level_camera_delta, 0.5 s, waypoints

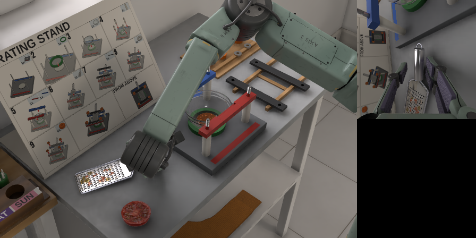R -68 839 774, -4 74 68, 47 61 -64, 40. Base. Camera 882, 0 68 73, 100 0 0

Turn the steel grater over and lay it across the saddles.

R499510505439520475500 B500500500
